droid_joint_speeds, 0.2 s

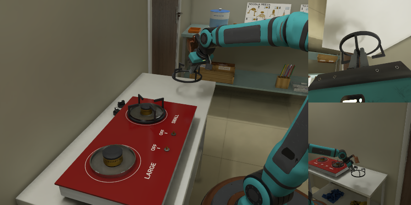R joints 55 -16 122 1 43 -1, 373 -437 150, 31 -43 -85, 81 59 0, 6. Camera 381 733 593, 14 -87 -47, -99 -16 0

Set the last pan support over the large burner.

[-0.26, -0.20, 0.01, 0.11, 0.19, -0.24, 1.00]
